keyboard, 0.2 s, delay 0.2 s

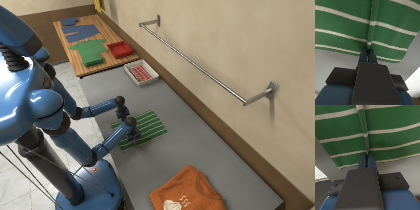R -176 1116 761, 1 100 1, 90 -2 44, 9. L -278 1118 968, 1 100 1, -90 2 -44, 9. Base. Camera 1133, -1 70 72, 100 1 0

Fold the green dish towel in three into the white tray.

R> d2 r15 w2 i1 l2 x4 L> d1 r14 w1 i1 l2 x4
